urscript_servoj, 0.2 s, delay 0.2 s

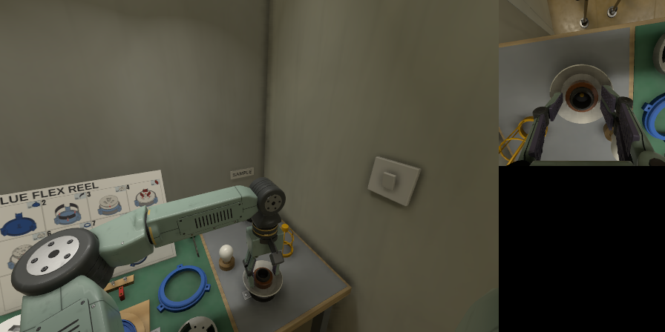R joints -12 103 79 115 73 94 94, 512 -316 61, 0 0 -100, 33 94 0, 64. Torso joints 618. Base. Camera 230 -56 534, 74 -56 -37, -60 -80 0
servoj([-0.2049, 1.7980, 1.3827, 2.0140, 1.2826, 1.6429, 1.6345])
rq_move(119)
set_torso([0.618])
set_base([0.000, 0.000, 0.0000])

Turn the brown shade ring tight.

servoj([-0.2228, 1.8988, 1.4419, 2.0120, 1.2165, 1.5462, 0.7219])
set_base([0.000, 0.000, 0.0001])
